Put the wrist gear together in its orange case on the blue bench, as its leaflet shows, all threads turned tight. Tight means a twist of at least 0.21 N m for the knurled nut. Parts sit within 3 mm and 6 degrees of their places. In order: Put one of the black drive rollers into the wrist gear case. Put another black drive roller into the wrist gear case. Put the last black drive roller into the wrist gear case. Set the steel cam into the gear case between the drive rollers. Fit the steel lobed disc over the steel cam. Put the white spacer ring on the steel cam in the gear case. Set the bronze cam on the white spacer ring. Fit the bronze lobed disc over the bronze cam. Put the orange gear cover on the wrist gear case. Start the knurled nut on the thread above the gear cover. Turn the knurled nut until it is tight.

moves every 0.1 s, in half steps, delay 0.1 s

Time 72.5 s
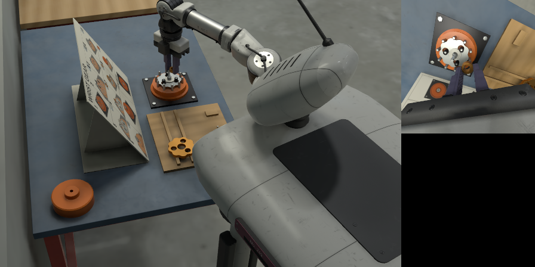C544 R479778615501600501574500433023e543730552

R487516531
R492510519
hold
hold
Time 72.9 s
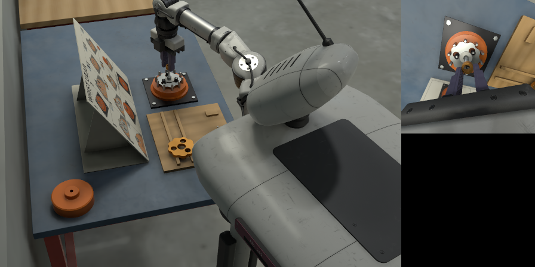C544 R477780622501600500570500429023e535733554

hold
R500502500
R500504500
R500508500
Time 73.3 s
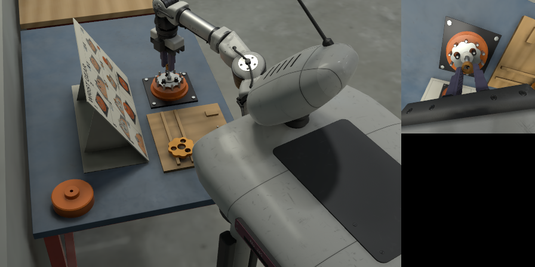C544 R477780622501600501570500429023e535733554

R500510500
R500512500
R500512500
R500512500
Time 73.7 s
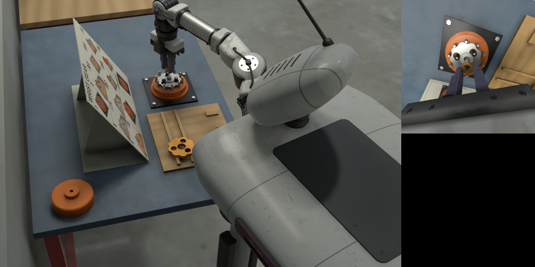C544 R476783622501600501570500429023e535734554

R500512500
R500512500502500501500
R500512500
R500510500
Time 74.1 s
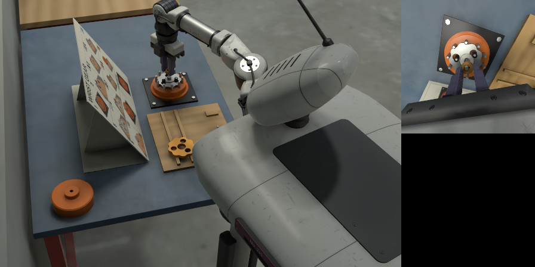C544 R476785622500600501570501429023e536735554

R500512500
R500512500
R500512500
R500512500
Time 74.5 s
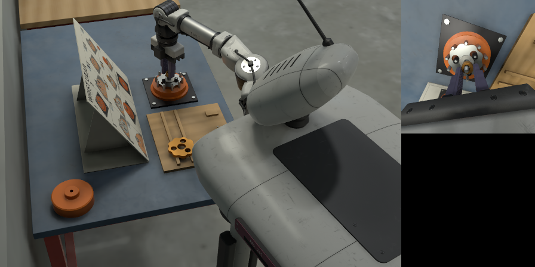C544 R476788622500600501570501429023e537736554

R500512500
R500512500
R500512500
R500512500
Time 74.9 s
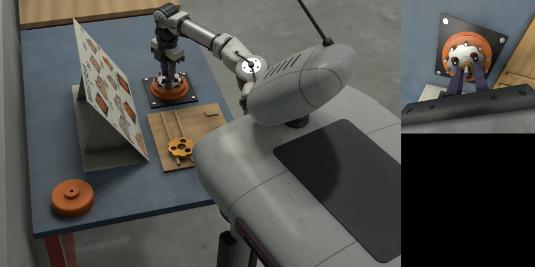C544 R476790622500600501570501429023e538737555

R500510500
R500508500
hold
hold
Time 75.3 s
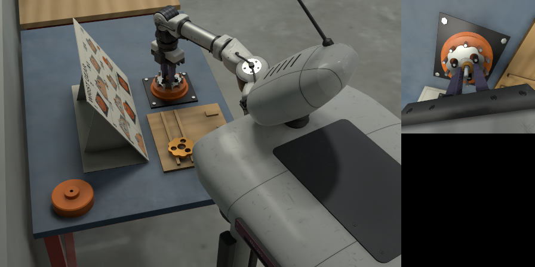C544 R476792622500600501570501429023e538738555

R500502500500500500510
R500502500500500500508
hold
hold
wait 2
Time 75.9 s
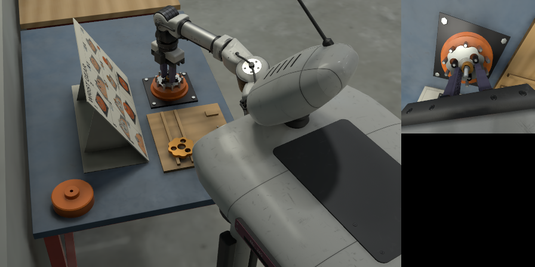C544 R477792622500600501570501429031e538738555

R500496500
R500478500
R500458500
R498446499
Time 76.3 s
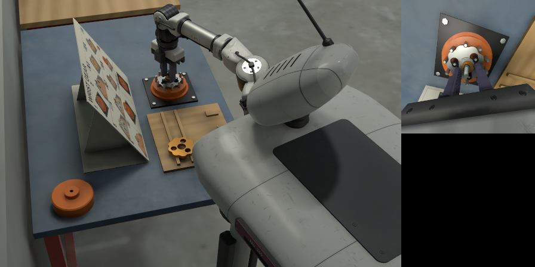C544 R477790622500600501570501429031e538737555

R500446494
R504456477
R509466455501498498540
R514478428498480499540
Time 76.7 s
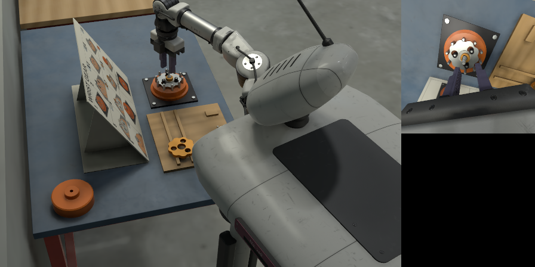C544 R477780619500600502570501429031e538732553

R517486406498462499540
R519492395498454499540e588500486
R520496391498454499540e583508486
R520498391497458500540e575504483
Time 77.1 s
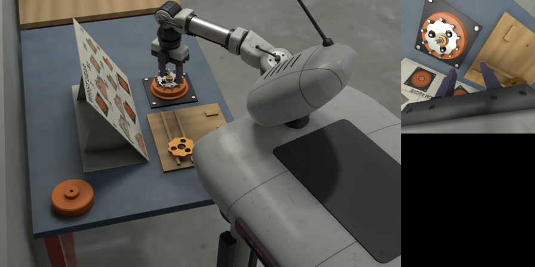C544 R480777600501600502586500449058e553727550

R521500389497460500533
R520500388497460500500
R518502389498460499500
R518504389498460499500
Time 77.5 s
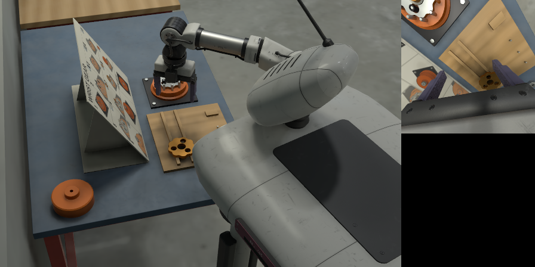C544 R484777577500600502597500475098e567727546

R520508391498458499500
R520520393497454500500
R518536399497454500500
R514554420497470500500
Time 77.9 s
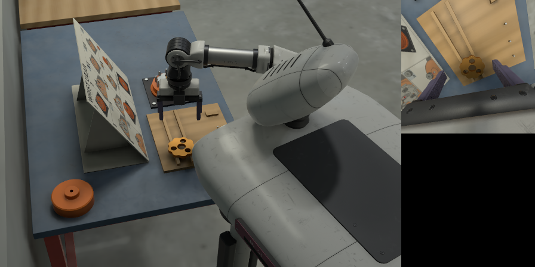C544 R488779555500600502600500505098e576727542

R510564443
R506558468498498499500
R503544484e501522508
R501524496
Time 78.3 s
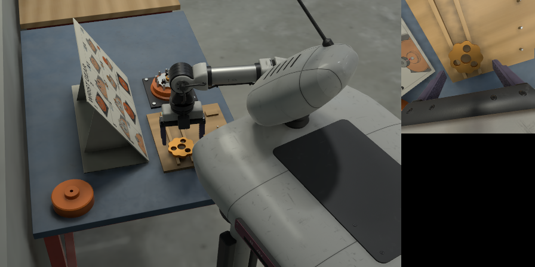C544 R489791545501600501599499515098e579731542

hold
hold
hold
R497514500
R496528502
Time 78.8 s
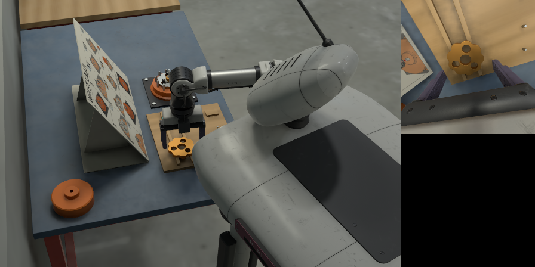C544 R490793544501600501599499515098e579733543

R496534502
R497528500
R500516500
R500506500
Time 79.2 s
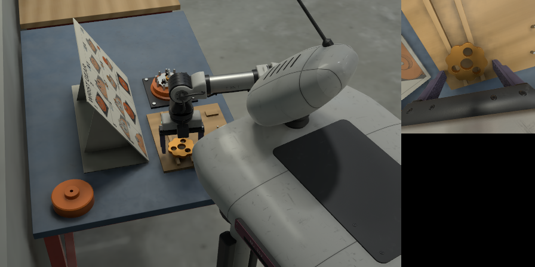C544 R489799545501600501599499515098e579735544

hold
R500500500500500500473
hold
hold
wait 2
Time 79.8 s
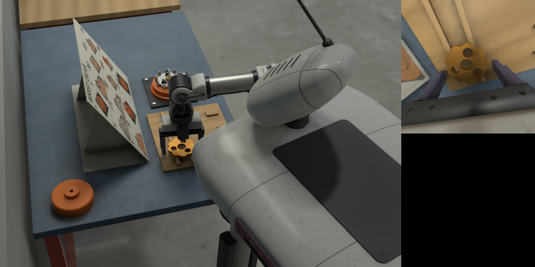C544 R489800544501600501599499515098e579736544

hold
hold
hold
R500478500
R500452503
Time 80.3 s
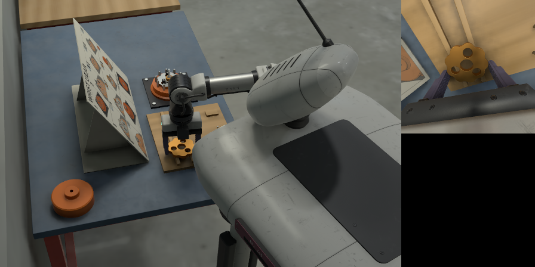C544 R489800544501600501599499515081e579736544

R498422511
R496408526
R490414555500494500500
R486430580500488500500
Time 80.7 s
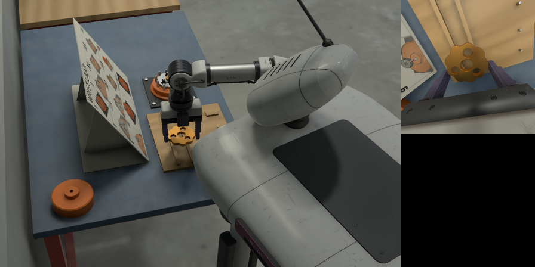C544 R489786547501600501599499515081e578730542

R485454600500482500500
R484472610502478501500
R485488616502478501500
R484496618502480501500
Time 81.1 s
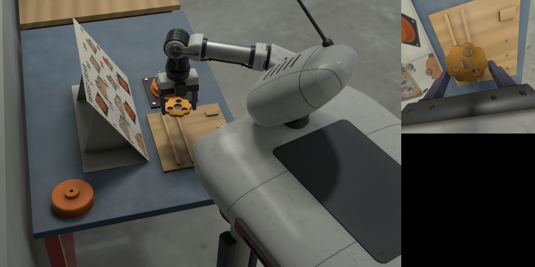C544 R486776566501600500597499526081e572729545

R484500618500480500500
R484500618502480501500
R484500618503480500500
R483502615503480500500
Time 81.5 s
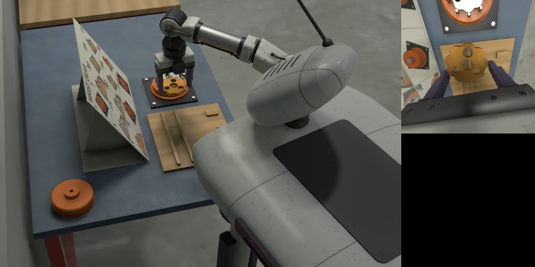C544 R483775590500600499592500540081e562733550

R484506605503478500500
R487508592503480500500
R489510575503488500500
R492518559
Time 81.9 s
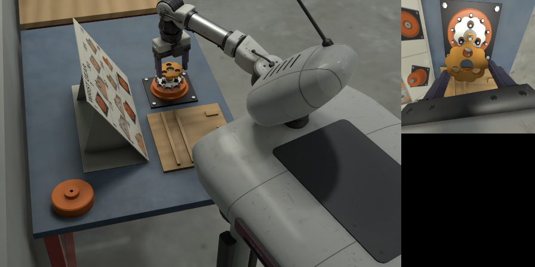C544 R480776612501600500585500553081e547736554

R496530536
R498540517
R499542504
R500540500
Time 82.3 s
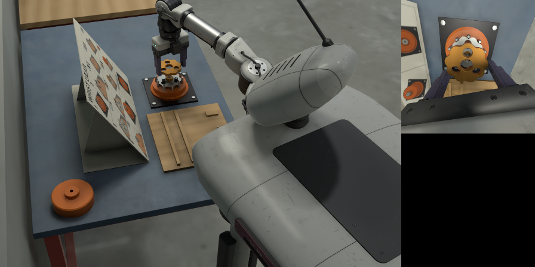C544 R479782620501600500584499554081e540740556

R500524500
R500508500
hold
hold
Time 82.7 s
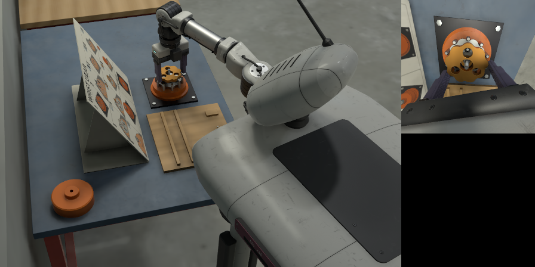C544 R479788620501600501584499554081e541743556

R500500500502500501500
R500502500
R500506500
R500508500
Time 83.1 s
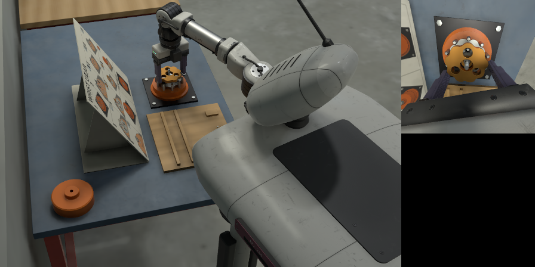C544 R479788620501600501584499554081e542743556

R500510500
R500510500
R500512500
R500516500499498502500
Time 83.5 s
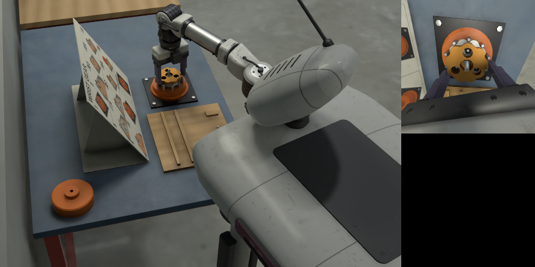C544 R479790620500600502584499554081e542744556

R500498500499500502500
hold
R500500500
hold
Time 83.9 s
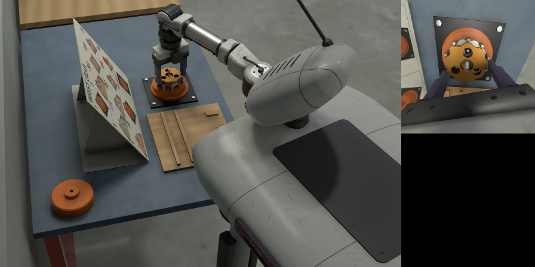C544 R479790620500600501584499554081e543744556

hold
hold
R501498498
R501496498
hold
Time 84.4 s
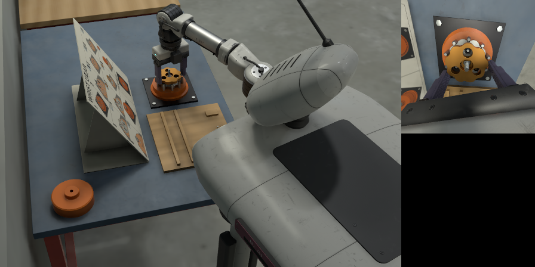C544 R479790620500600501584499554081e543744556

R500502500
R500506500
R500510500
R500510500
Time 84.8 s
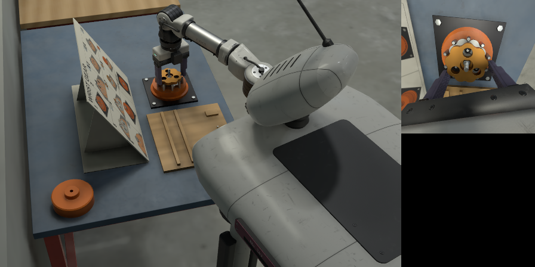C544 R479791620500600501584499554081e543744556

R500508500
hold
R500500500
hold
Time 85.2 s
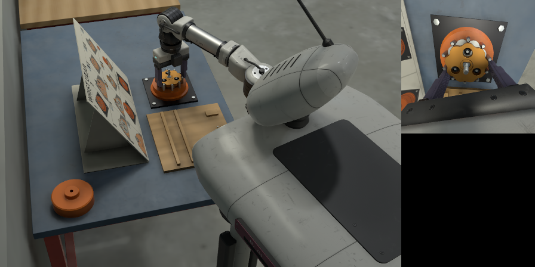C544 R479792620500600501584499554081e543745557

hold
R500502500498500499510
R500502500498500499507
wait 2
R500494500
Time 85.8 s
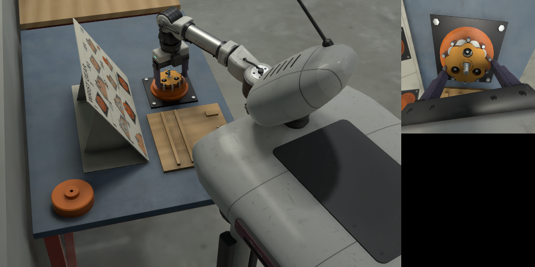C544 R479793620501600501584499554091e543745557

R500472500
R500452500
R500444497
R498450490
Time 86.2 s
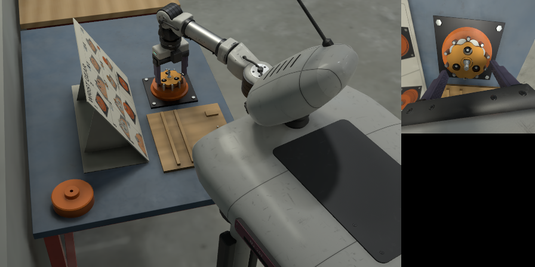C544 R479787620500600501584499554088e542742556

R495458469
R491468443500498500470
R488480416500496500500
R483488396500494500500
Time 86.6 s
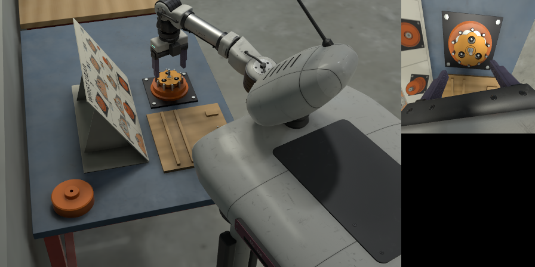C544 R478779614500600501584499554088e544738555

R481494387500494500500
R481496384498496499500
R483498385498496499500
R481500384498494499500
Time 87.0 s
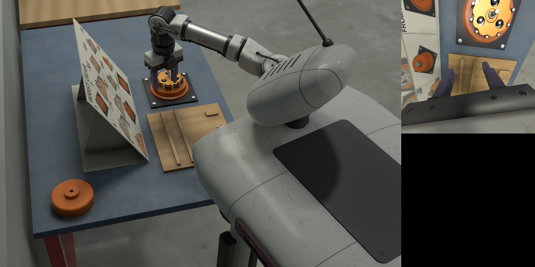C544 R474777592500600502582499557058e554734552

R483502385
R481502384497496500500
R480500385497496500500
R481500384497494500500
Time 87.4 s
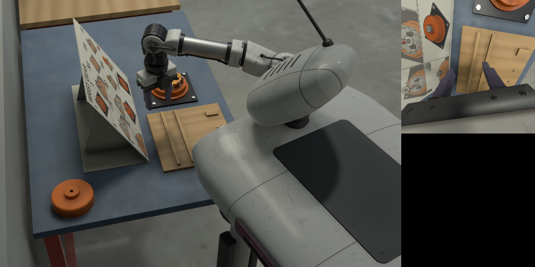C544 R470777568501600502580498560058e558731551

R481500384e487490500
R483502385498496499500e479490500
R481500387498496499500
R480500385500494500500e463490503
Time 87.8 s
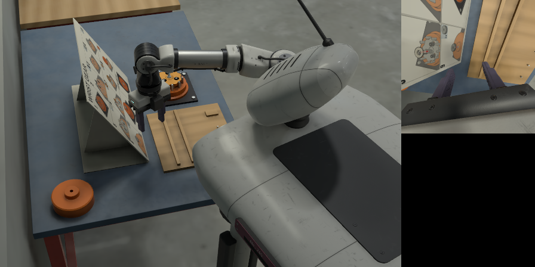C544 R466777545501600501578499563058e556729550

R480500385e451508511
R481502387498496499500e443508512
R481502387498494499500e438494502
R478498387e424502503
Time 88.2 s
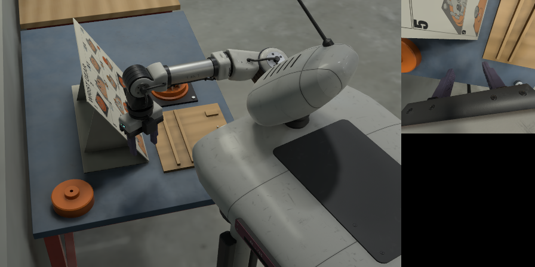C544 R462777521501600502576498565058e546728551

R469498392499494502500e409508501
R454500406497494500500e403498493
R434500430498494499500e401486481
R414500456500496500500e402490476
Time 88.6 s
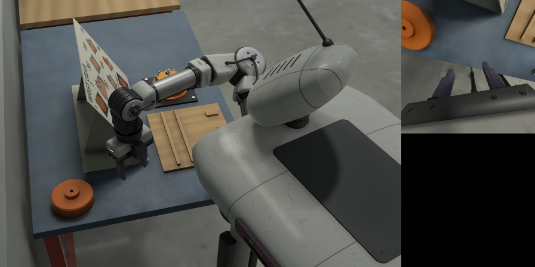C544 R456777499501600501573499568058e529727551

R398500487499496502500
R390504509499494502500
R387510522499494502500
R393522524500494500500
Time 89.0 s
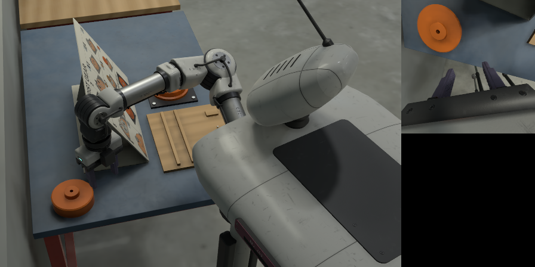C544 R436777495501600501571499571058e509726546

R411540521
R433552517500498503500
R461550512
R484540507
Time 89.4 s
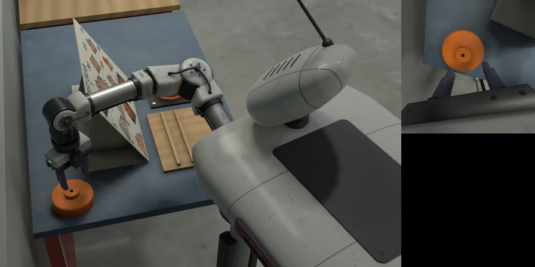C544 R418784498502600501569499573058e496731541

R495522503
R499508502
hold
hold
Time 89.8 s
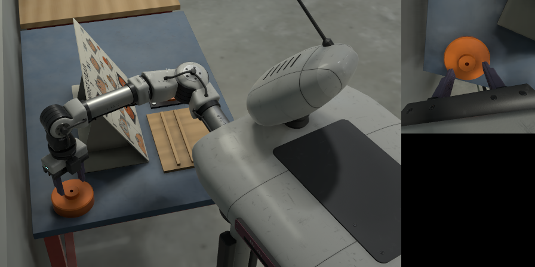C544 R415789499500600501569499573058e494734542

R497516500
R493532502
R494538500
R497532500
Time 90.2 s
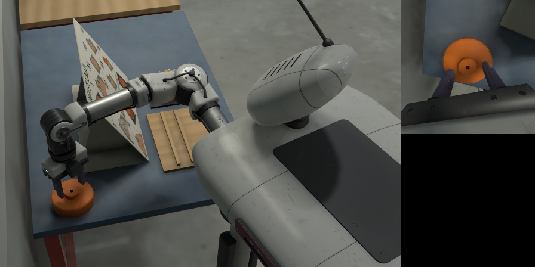C544 R414794499500600501569499573058e494736542

R500520500
hold
hold
R500500500500500500471
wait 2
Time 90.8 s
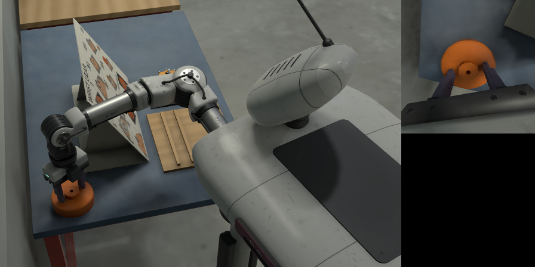C544 R414797499500600501569499573058e493738542

hold
hold
hold
hold
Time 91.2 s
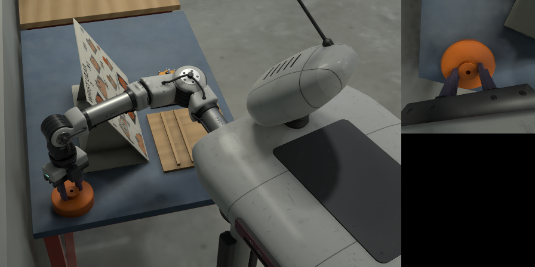C544 R414797499500600501569499573039e493738542

hold
R500478500
R503452500
R508420499
R520404498
R544404495
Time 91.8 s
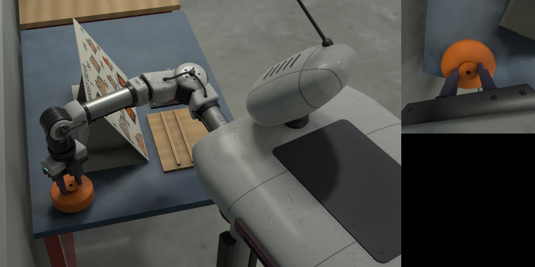C544 R415789499500600501569499573039e494734542

R568416495e552462510
R590438496501498498500e567474520
R605460495
R613480494500496497500
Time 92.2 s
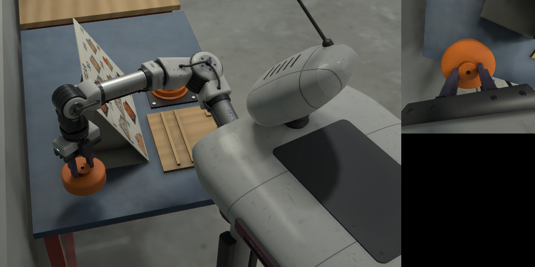C544 R427772498500600501568499573039e504726543

R616492494
R616498494500498500500
R616500497500498500500
R613500507498496499500
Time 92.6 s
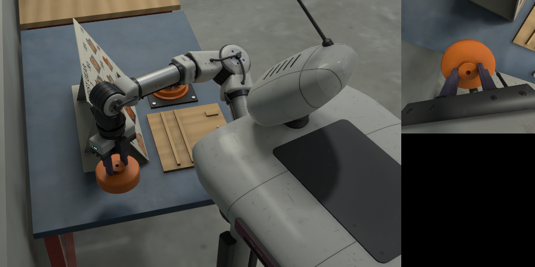C544 R451769497500600501567499574039e523724548

R605500522e598530518
R584500546498498499500e595542515
R562500572500498500500
R536498594500496500500e582528499
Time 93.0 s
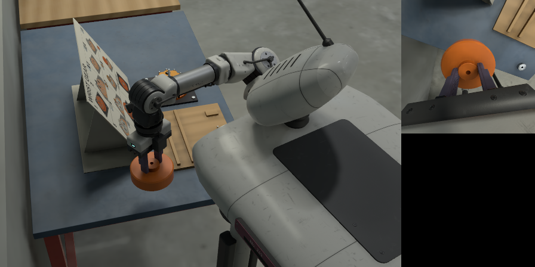C544 R471769501500600501565499576039e543729552

R515498608e573508491
R505498615e556504490
R501500616500498500500e547492485
R499500615e533496489
